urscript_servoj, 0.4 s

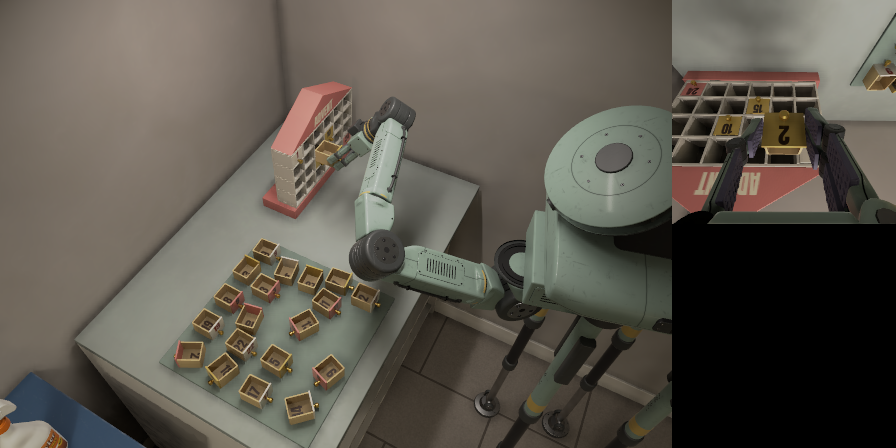R joints -23 113 69 105 -82 -92 -71, 716 -288 230, 59 -15 -79, 24 97 0, 49. Torso joints 556. Base. Camera 431 787 1255, 18 -62 -76, -97 -26 -1
servoj([-0.3991, 1.9758, 1.1964, 1.8354, -1.4347, -1.5982, -1.2442])
rq_move(151)
set_torso([0.556])
set_base([0.000, 0.000, 0.0000])

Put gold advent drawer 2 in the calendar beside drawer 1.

servoj([-0.3411, 1.9256, 1.1946, 1.7479, -1.3703, -1.6309, -1.1899])
rq_move(171)
set_base([0.000, 0.000, -0.0001])
